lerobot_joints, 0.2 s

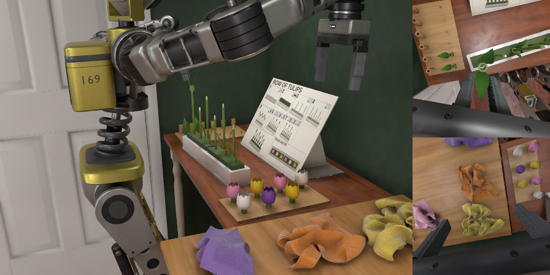R joints 119 65 -100 87 -77 112 -157, 418 -400 393, -8 0 -100, 0 100 0, 110. L joints 110 106 -92 135 -83 92 6, 287 374 298, 22 -10 -97, -40 -92 0, 24. Torso joints 448. Base. Camera -81 -1122 546, 27 91 -31, 96 -29 -4
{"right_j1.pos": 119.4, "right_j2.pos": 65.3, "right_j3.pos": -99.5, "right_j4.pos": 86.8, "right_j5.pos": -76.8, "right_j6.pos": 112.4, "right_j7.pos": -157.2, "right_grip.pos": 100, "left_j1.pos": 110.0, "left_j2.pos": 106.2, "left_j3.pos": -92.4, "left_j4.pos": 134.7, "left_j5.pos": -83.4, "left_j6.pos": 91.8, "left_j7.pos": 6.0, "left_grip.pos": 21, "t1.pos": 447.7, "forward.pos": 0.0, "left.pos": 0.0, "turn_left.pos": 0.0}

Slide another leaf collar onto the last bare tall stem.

{"right_j1.pos": 119.4, "right_j2.pos": 65.3, "right_j3.pos": -99.5, "right_j4.pos": 86.8, "right_j5.pos": -76.8, "right_j6.pos": 112.4, "right_j7.pos": -157.2, "right_grip.pos": 100, "left_j1.pos": 109.4, "left_j2.pos": 106.5, "left_j3.pos": -93.0, "left_j4.pos": 134.9, "left_j5.pos": -84.2, "left_j6.pos": 90.8, "left_j7.pos": 5.8, "left_grip.pos": 0, "t1.pos": 447.7, "forward.pos": -0.2, "left.pos": 0.0, "turn_left.pos": 0.0}
